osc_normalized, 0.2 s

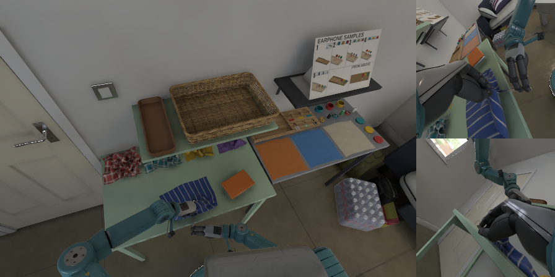R 351 47 18, 33 75 -57, 23 53 82, 0, tips 16 42 123, 22 55 124, 5 55 124. L 422 52 94, 1 -3 -100, -22 98 -3, 0, tips 14 -43 123, 20 -56 125, 3 -52 124. Base. Camera 156 110 1095, 53 -23 -81, -32 -95 6

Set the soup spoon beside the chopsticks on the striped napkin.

[0.006, -0.003, 0.011, -0.026, -0.058, 0.000, 1.00, 0.000, 0.000, 0.000, 0.000, 0.000, 0.000, 0.000, 0.000, 0.000, 0.000, 0.000, 0.000, 0.000, 0.000, 0.000, 1.00, 0.000, 0.000, 0.000, 0.000, 0.000, 0.000, 0.000, 0.000, 0.000, 0.000, 0.000, 0.000]
